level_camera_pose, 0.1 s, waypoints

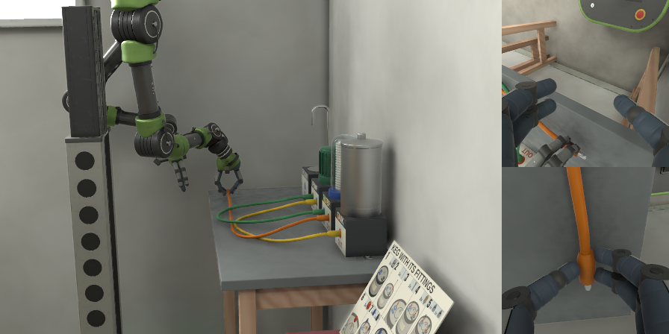R -98 622 2512, -3 98 18, -100 -1 -7, 11, tips 0 -13 143, 12 16 147, -12 15 146. L -270 602 2525, 28 86 -42, -11 46 88, 59, tips 0 38 145, 12 -37 147, -12 -38 146. Base. Camera 1519, 0 21 98, 100 2 0
R476656878497598518400499493011t500500500i500500500m500500500 L433651881528586458489546588059t500500500i500500500m500500500 B500500500

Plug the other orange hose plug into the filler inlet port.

R487650878497597523402493519000t500516493i500481492m500483493 L433651881527587458489546588059
